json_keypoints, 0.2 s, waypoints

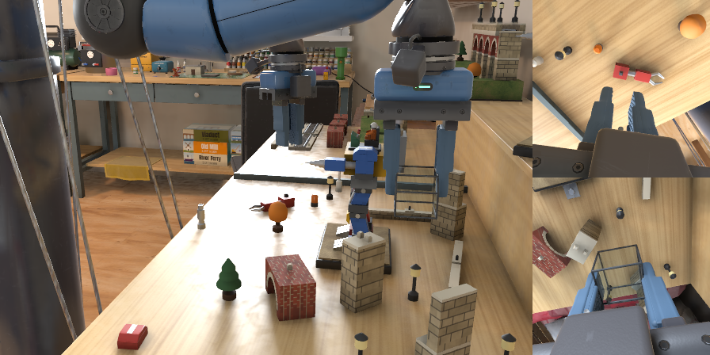R 512 -176 968, 3 -1 -100, 100 -3 3, 43. L 312 181 932, 3 -5 -100, -68 -73 2, 20. Base. Camera 461 -747 1138, -19 94 -29, 98 20 0
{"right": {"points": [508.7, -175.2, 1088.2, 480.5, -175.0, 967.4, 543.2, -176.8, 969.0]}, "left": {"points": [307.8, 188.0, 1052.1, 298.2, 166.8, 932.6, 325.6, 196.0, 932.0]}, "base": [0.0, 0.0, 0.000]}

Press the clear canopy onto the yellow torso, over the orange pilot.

{"right": {"points": [468.5, -153.5, 1127.9, 451.0, -144.7, 1006.6, 501.8, -160.5, 1009.8]}, "left": {"points": [299.1, 184.0, 1012.2, 288.1, 165.0, 892.5, 316.1, 193.8, 892.1]}, "base": [-0.6, 0.6, 0.000]}
